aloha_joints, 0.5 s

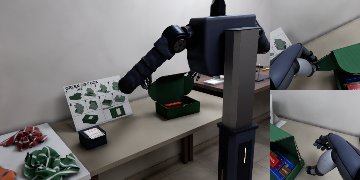R joints 49 57 -69 93 97 -33 11, 545 -192 200, -17 55 -82, 96 29 0, 64, tips 15 7 124, 21 87 125, 4 86 125, -12 87 122, -27 89 109. L joints 28 42 -44 115 22 -74 70, 524 169 200, 6 -25 -97, -97 -24 0, 0, tips 15 -42 124, 20 -53 125, 2 -55 126, -12 -48 122, -27 -50 109. Torso joints 830. Base. Camera -951 813 658, 90 -33 -28, -36 -93 -7
[0.488, 0.728, -0.775, 2.015, 0.379, -1.300, 1.227, 0.00, 0.015, -0.042, 0.124, 0.020, -0.053, 0.125, 0.002, -0.055, 0.126, -0.012, -0.048, 0.122, -0.027, -0.050, 0.109, 0.860, 1.001, -1.206, 1.616, 1.695, -0.576, 0.184, 0.67, 0.015, 0.007, 0.124, 0.021, 0.087, 0.125, 0.004, 0.086, 0.125, -0.012, 0.087, 0.122, -0.027, 0.089, 0.109, 0.830, 0.000, 0.000, 0.000]

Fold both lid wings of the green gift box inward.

[0.492, 0.725, -0.774, 2.013, 0.380, -1.305, 1.227, 0.00, 0.022, -0.068, 0.111, 0.020, -0.040, 0.119, 0.005, -0.044, 0.121, -0.012, -0.048, 0.122, -0.027, -0.050, 0.109, 0.860, 0.999, -1.207, 1.617, 1.691, -0.575, 0.189, 0.67, 0.014, 0.007, 0.124, 0.021, 0.087, 0.125, 0.004, 0.086, 0.125, -0.012, 0.086, 0.122, -0.027, 0.089, 0.109, 0.830, 0.000, 0.000, 0.000]
